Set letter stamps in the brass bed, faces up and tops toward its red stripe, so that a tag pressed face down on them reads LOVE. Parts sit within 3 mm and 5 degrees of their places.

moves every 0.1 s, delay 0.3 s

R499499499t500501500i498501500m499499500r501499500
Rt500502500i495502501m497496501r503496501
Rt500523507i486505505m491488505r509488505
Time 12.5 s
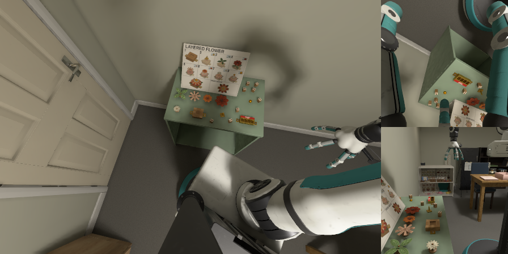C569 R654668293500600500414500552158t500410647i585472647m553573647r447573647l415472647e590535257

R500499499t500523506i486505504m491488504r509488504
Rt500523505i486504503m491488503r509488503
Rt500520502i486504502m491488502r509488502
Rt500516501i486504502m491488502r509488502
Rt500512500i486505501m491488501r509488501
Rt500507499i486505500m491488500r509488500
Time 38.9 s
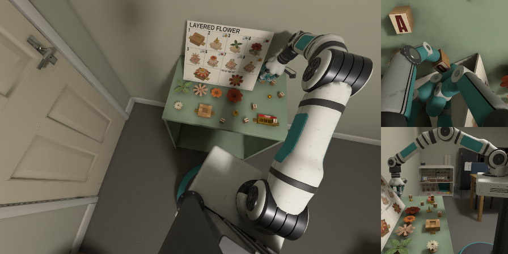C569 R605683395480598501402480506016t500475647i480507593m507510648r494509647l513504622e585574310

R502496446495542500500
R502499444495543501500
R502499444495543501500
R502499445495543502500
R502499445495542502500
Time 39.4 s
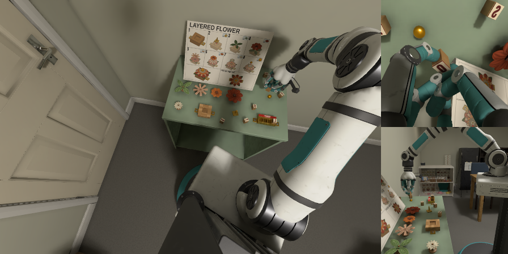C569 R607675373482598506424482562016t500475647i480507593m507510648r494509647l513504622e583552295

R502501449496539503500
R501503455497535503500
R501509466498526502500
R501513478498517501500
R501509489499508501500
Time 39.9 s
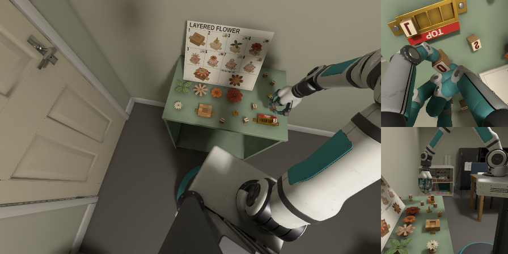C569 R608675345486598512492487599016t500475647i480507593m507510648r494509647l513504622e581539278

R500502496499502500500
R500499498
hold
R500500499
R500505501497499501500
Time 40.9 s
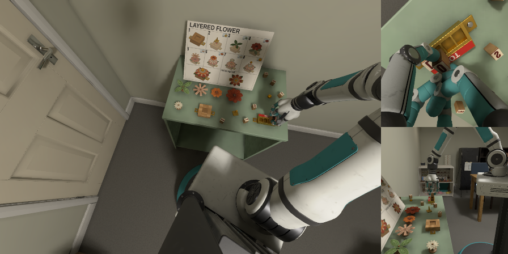C569 R608682335486599509520494598016t500475647i480507593m507510648r494509647l513504622e583539277

R501502500
R502501501
R501501499503500496500
R498502497505500492500
R496503497506500491500
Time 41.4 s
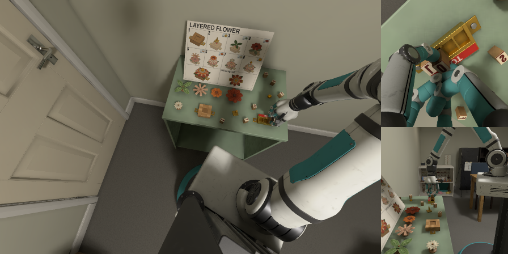C569 R608685335486599507519496598016t500475647i480507593m507510648r494509647l513504622e584541280

R497504497506500491500
R498503497505500493500
R498502498503500495500
R499501499502500497500
hold
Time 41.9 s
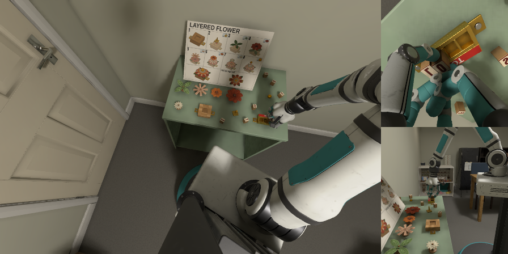C569 R608687335498599515518486597016t500475647i480507593m507509647r494509647l513504622e581539278

R500500499
hold
Rt500492500m503504500r497504500
hold
Rt500492499
Rt500492499m502503500r497504500
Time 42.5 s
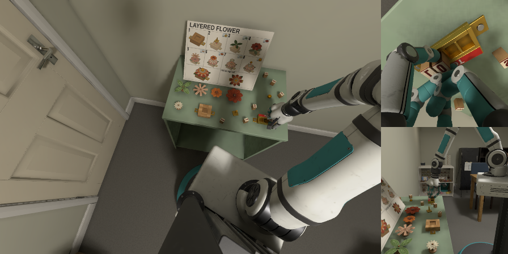C569 R607687335503598518517482597016t500475646i480507593m507510648r494509647l513504622e579538277

Rt500497499
Rt500503499
Rt500505500r499500500
hold
Rt500500501m500500499
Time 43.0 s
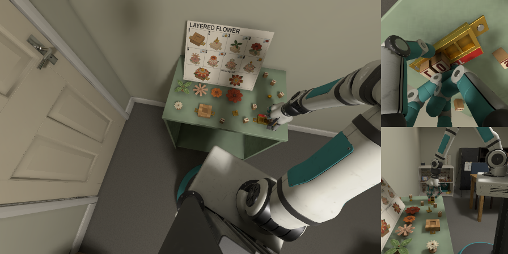C569 R607687335503598518517482597031t500465644i480507593m511514647r490514646l513504622e579538277

Rt500498502
hold
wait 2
R500489499
R501479500
R505477506499495499500
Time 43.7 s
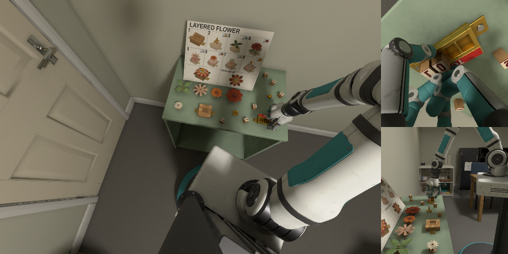C569 R607687335503598518517482597030t500468646i480507593m511514646r489515646l513504622e579538277

R509482515498490498500
R515489530497482497500
R519496541497475497500
R520500549496470496500
R518500552496468496500
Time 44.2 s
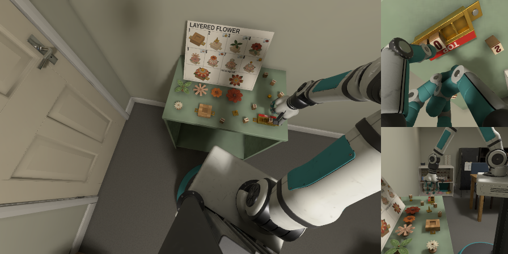C569 R610678340503599517507483598030t500468646i480507593m511514646r489515646l513504622e577536274

R514499554496467496500
R510498555496467497500
R506498555496467497500
R503499555497466498500
R499499555497467499500
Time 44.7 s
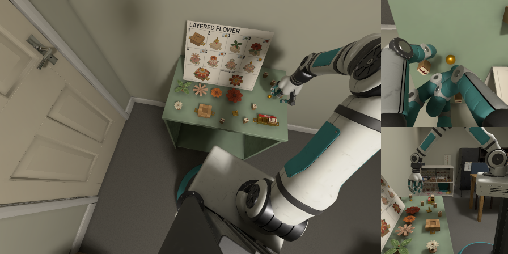C569 R619678368502600510450492586030t500468646i480507593m511514646r489515646l513504622e583548290

R495499554497468499500
R493501549498471499500
R491502544499475499500
R492506535499480500500
R493511525499485500500
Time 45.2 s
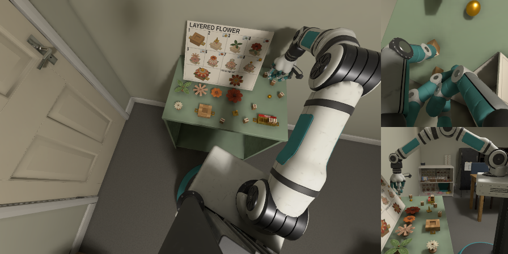C569 R618678397500600502409499542030t500468646i480507593m511514646r489515646l513504622e585569308

R496511514500491500500
hold
hold
hold
R500500498
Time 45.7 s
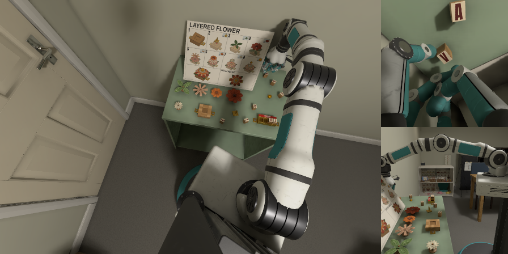C569 R615683411500600499401500514030t500468646i480507593m511514646r489515646l513504622e584591318

R498503497
R497506495
R498510496
R499512498
R500510498500499501500
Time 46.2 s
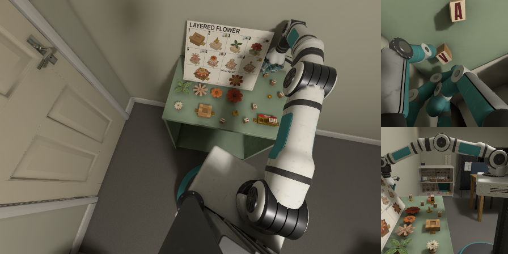C569 R614684411500600500401500514030t500468646i480507593m511514646r489515646l513504622e584591318

R500505498
hold
hold
hold
R501499499
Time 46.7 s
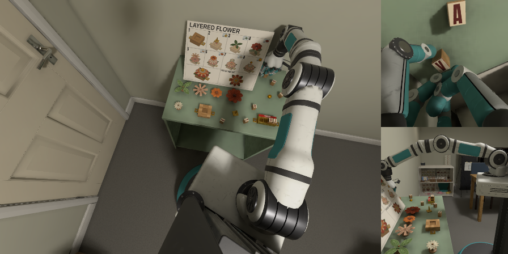C569 R614689410499600500401500513030t500468646i480507593m511514646r489515646l513504622e584593319

Rt500508500m497496500r503496500
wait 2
Rm497496499r503496499
Rt500502500m496495499r504495499
Rt500504498m497496499
Rt500508496m496496499r504495498
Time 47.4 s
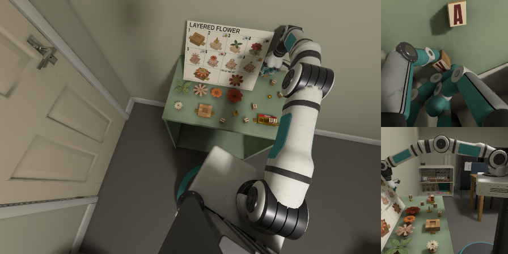C569 R614689410500600500401500513020t500475647i480507593m509511647r491511647l513504622e584593319

Rt500509496m495495497r505494496
Rt500509496r505494496
hold
hold
R500491499
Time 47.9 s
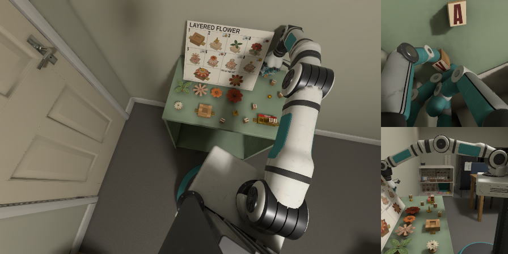C569 R614689411500600500401500513016t500475646i480507593m507510648r493509647l513504622e584593319

R500482498500501500500
R502473494501506500500
R505470489500513500500
R509473484500523501500
R512482479500531501500
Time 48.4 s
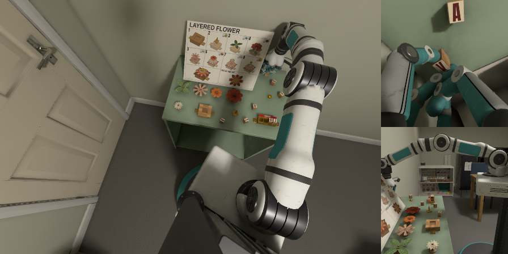C569 R614685410500600500401500515016t500476646i480507593m507510647r493510647l513504622e584591318

R513490475500536501500
R513496473500539502500
R512499472500541502500
R511499472499542502500
R508498473499541502500
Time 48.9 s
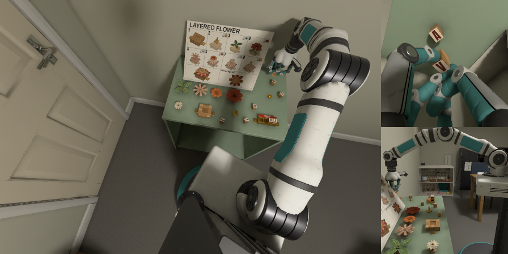C569 R619675401499600501422498562016t500476646i480507593m507510647r493510647l513504622e585576312

R508499474499541502500
R506499474499541502500
R505499473498541502500
R504498473498541502500
R502499474498541503500
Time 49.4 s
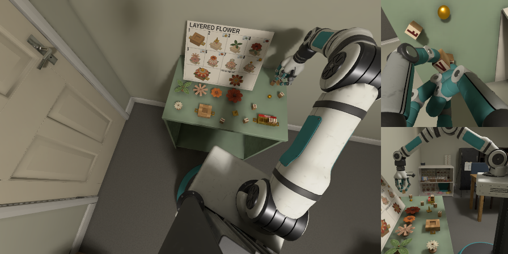C569 R624675387496600502488497599016t500476646i480507593m506510647r493510647l513504622e588565304

R501499475498541503500
R500499475498541502500
R498499475498541502500
R497499475498541503500
R496499475497541503500
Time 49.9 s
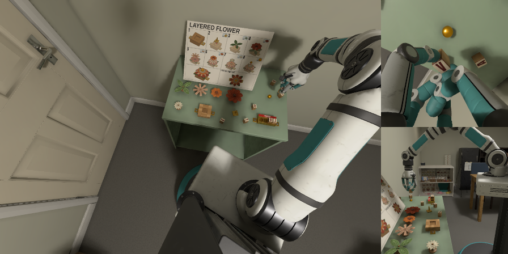C569 R625675373494600503561502579016t500476646i480507593m506510647r493510647l513504622e589557297

R494499475497541503500
R493499475497541503500
R492498476497541503500
R490499476497541504500
R488499476497541504500
